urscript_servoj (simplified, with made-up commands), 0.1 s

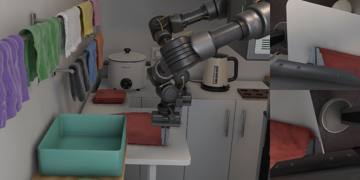R joints 72 2 -119 104 -65 -24 103, 347 -50 18, 0 0 -100, -100 5 0, 4. L joints 72 25 -114 102 -62 -22 72, 422 187 16, 0 0 -100, 100 -5 0, 2. Torso joints 904. Base. Camera 534 1519 645, 1 -95 -30, -100 -1 1
right: servoj([1.2630, 0.0418, -2.0752, 1.8091, -1.1358, -0.4153, 1.7995])
right: rq_move(245)
left: servoj([1.2603, 0.4391, -1.9812, 1.7719, -1.0856, -0.3823, 1.2496])
left: rq_move(250)
set_torso([0.904])
set_base([0.000, 0.000, 0.0000])

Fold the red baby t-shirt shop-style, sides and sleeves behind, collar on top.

right: servoj([1.2656, 0.0365, -2.0722, 1.8394, -1.1524, -0.4238, 1.8355])
right: rq_move(242)
left: servoj([1.2621, 0.4455, -1.9805, 1.8056, -1.0978, -0.3948, 1.2758])
left: rq_move(255)
